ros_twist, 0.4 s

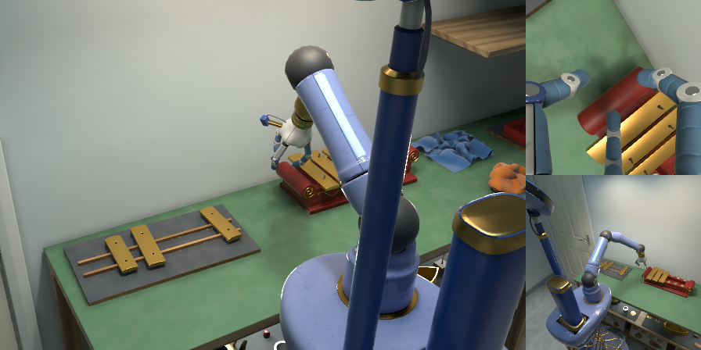R 628 -151 154, 38 8 -92, 39 -92 8, 59, tips 0 -38 146, 32 19 147, -32 19 146. Base. Camera -627 735 1042, 71 -47 -52, -53 -85 4

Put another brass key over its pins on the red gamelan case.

twist: {linear: {x: -0.004, y: 0.241, z: -0.004}, angular: {x: -0.07, y: 0.02, z: -0.01}}
gripper: {position: 0.059}
thumb: {thumb_x: 0.000, thumb_y: 0.000, thumb_z: 0.000}
index: {index_x: 0.000, index_y: 0.000, index_z: 0.000}
middle: {middle_x: 0.000, middle_y: 0.000, middle_z: 0.000}
cmd_vel: {linear: {x: 0.000, y: 0.000}, angular: {z: 0.000}}
